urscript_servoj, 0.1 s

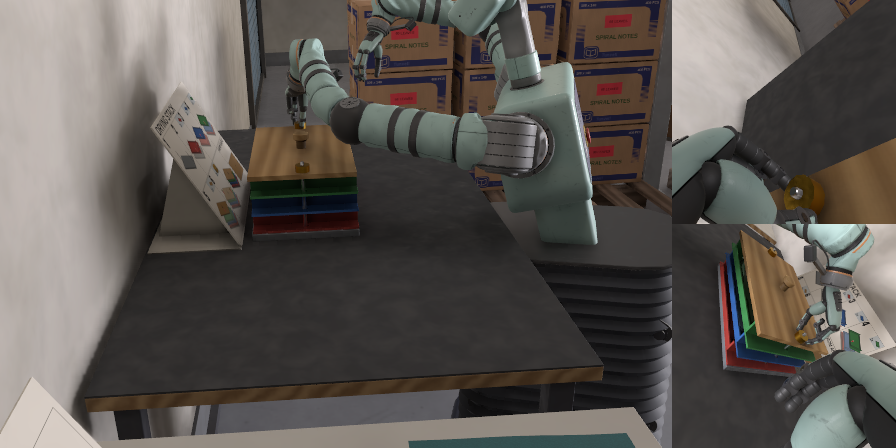R joints 120 100 -90 89 164 -91 -23, 517 -365 1048, 1 0 -100, 43 90 0, 45, tips 13 11 105, 17 68 105, 3 68 105. L joints 107 17 -52 55 94 -85 37, 641 -124 978, 1 0 -100, -69 73 -1, 11, tips 15 -23 104, 12 -56 105, 6 -38 52. Torso joints 139. Base. Camera 47 1515 1444, 27 -88 -39, -96 -28 -3
servoj([2.1011, 1.7397, -1.5782, 1.5487, 2.8549, -1.5924, -0.4090]) # right
rq_move(114) # right
set_thumb([0.013, 0.011, 0.105]) # right
set_index([0.017, 0.068, 0.105]) # right
set_middle([0.003, 0.068, 0.105]) # right
servoj([1.8752, 0.2885, -0.9041, 0.9646, 1.6414, -1.4834, 0.6493]) # left
rq_move(219) # left
set_thumb([0.015, -0.023, 0.104]) # left
set_index([0.012, -0.056, 0.105]) # left
set_middle([0.006, -0.038, 0.052]) # left
set_torso([0.139])
set_base([0.000, 0.000, 0.0000])

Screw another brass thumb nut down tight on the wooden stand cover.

rq_move(113) # right
set_thumb([0.013, 0.010, 0.105]) # right
set_index([0.017, 0.067, 0.105]) # right
servoj([1.8729, 0.2827, -0.8924, 0.9555, 1.6610, -1.4831, 0.5979]) # left
rq_move(255) # left
set_thumb([0.010, -0.051, 0.092]) # left
set_index([0.018, -0.024, 0.090]) # left
